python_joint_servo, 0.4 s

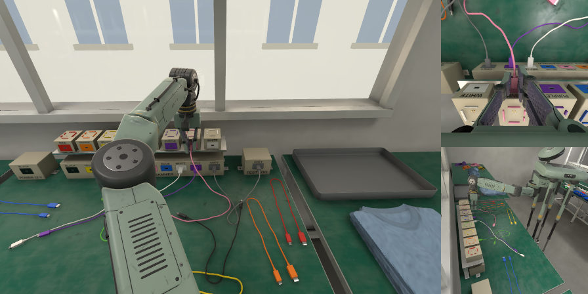R joints -51 106 91 50 -102 -97 -16, 836 286 161, 5 1 -100, -28 96 0, 12. Torso joints 598. Base. Camera 242 22 568, 82 21 -54, 25 -97 0
arm.servo_j([-0.893, 1.855, 1.584, 0.870, -1.788, -1.689, -0.275])
arm.gripper.move(0.012)
torso.move(0.598)
base.move(0.000, 0.000, 0.000)

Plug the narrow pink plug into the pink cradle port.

arm.servo_j([-0.876, 1.851, 1.586, 0.841, -1.777, -1.679, -0.262])
arm.gripper.move(0.000)
